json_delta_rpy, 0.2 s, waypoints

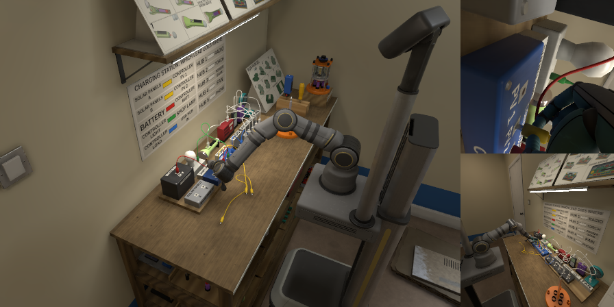R 579 62 68, 2 -85 -53, 100 0 4, 1, tips 13 28 90, 16 46 92, 5 38 53. Base. Camera 9 1081 1002, 36 -72 -60, -89 -45 0

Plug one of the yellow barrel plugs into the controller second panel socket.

{"arm": {"position": {"x": -1.0, "y": 0.2, "z": -3.3}, "rotation": {"roll": 0.0, "pitch": 0.1, "yaw": 0.1}, "grip": 0.00, "thumb": {"thumb_x": 5.0, "thumb_y": 23.9, "thumb_z": -15.9}, "index": {"index_x": 6.0, "index_y": -22.0, "index_z": -18.9}, "middle": {"middle_x": 0.0, "middle_y": 0.0, "middle_z": 0.1}}, "base": {"forward": 0.0, "left": -0.1, "turn_left": 0.0}}
